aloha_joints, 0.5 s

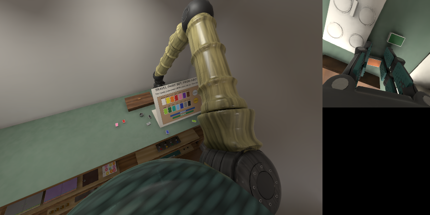R joints 122 26 2 91 -29 -33 92, 769 -449 25, -1 0 -100, -100 -3 1, 29. Torso joints 659. Base. Head -33 48. Camera 116 -44 726, 56 -37 -74, -55 -83 0
[2.131, 0.460, 0.037, 1.581, -0.512, -0.575, 1.603, 0.26, 0.659, 0.000, 0.000, 0.000, -0.584, 0.832]

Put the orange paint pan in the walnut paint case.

[2.146, 0.462, 0.033, 1.586, -0.510, -0.583, 1.599, 0.19, 0.659, 0.000, 0.000, 0.000, -0.583, 0.831]
